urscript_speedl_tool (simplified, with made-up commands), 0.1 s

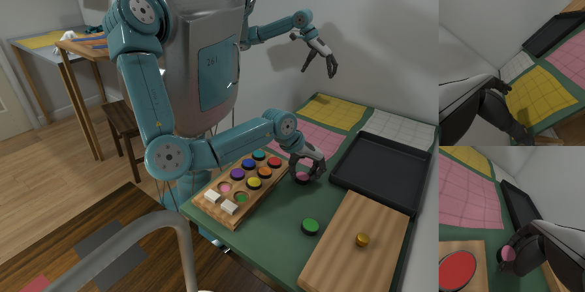R 244 529 558, 0 100 0, 100 0 9, 35, tips 15 20 124, 21 71 126, 4 71 125. L 408 408 1052, 0 100 0, -84 0 54, 96, tips 15 12 123, 21 -106 124, 4 -106 125. Base. Camera 552, 0 60 80, 100 1 0

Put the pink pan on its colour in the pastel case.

right: speedl(in_tool([0.001, -0.001, -0.047, 0.00, 0.00, 0.00]), a=5)
right: rq_move(200)
right: set_thumb([0.000, 0.000, 0.000])
right: set_index([0.000, 0.000, 0.000])
right: set_middle([0.000, 0.000, 0.000])
left: speedl(in_tool([0.000, 0.000, 0.000, 0.00, 0.00, 0.00]), a=5)
left: rq_move(0)
left: set_thumb([0.000, 0.000, 0.000])
left: set_index([0.000, 0.000, 0.000])
left: set_middle([0.000, 0.000, 0.000])
set_base([0.000, 0.000, 0.00])
